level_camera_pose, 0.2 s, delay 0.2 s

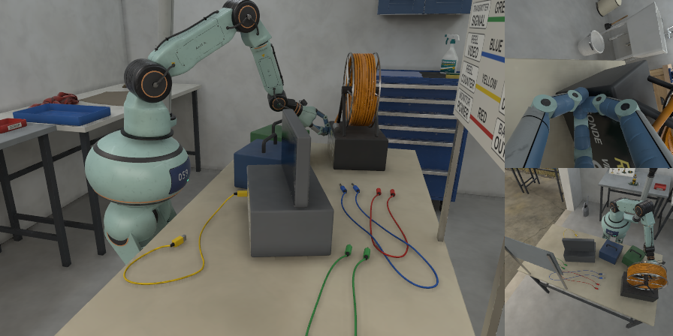R 302 410 1592, 82 52 21, 47 -43 -77, 3, tips 0 -9 147, -5 1 139, -13 -6 145. Base. Camera 493, 0 34 94, 100 0 0
R576603648582552521547457423003t500500500i500500500m500500500 B500500500

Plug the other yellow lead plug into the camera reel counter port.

R581603650583553519545457422000t500508497i504499503m514505497
